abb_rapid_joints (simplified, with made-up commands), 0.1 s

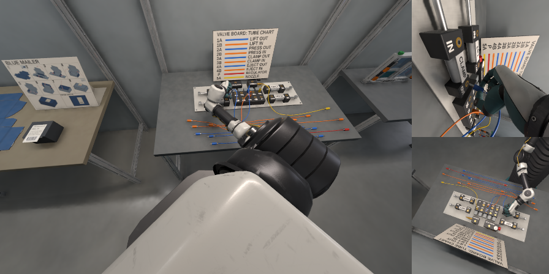R joints 9 32 71 -28 -65 21, 396 -631 76, -38 -66 -64, 87 -50 0, 2, tips 19 35 106, 18 58 108, 7 45 62, -10 44 55, -23 42 51. Torso joints 429. Base. Head -45 60. Camera 39 -53 695, 35 -35 -87, -71 -71 0
MoveAbsJ [9.0,31.6,70.8,-28.2,-65.1,20.5], v10, fine, tool0;
g_MoveTo 1.6;
Set_thumb [18.7,34.7,105.8];
Set_index [18.4,57.6,107.5];
Set_middle [6.7,45.1,61.8];
Set_ring [-10.0,43.6,55.2];
Set_little [-22.6,41.7,50.6];
Set_torso [429.0];
Set_base [0.0,0.0,0.0];
Set_head [-44.9,60.0];

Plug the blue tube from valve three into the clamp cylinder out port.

MoveAbsJ [9.0,31.0,70.1,-29.0,-64.5,21.1], v40, fine, tool0;
g_MoveTo 0.1;
Set_thumb [19.8,44.1,101.1];
Set_index [20.2,49.0,102.8];
Set_middle [6.7,45.8,61.5];
Set_ring [-10.2,43.3,55.4];
Set_little [-22.3,41.7,50.8];
Set_base [0.0,-0.1,0.0];
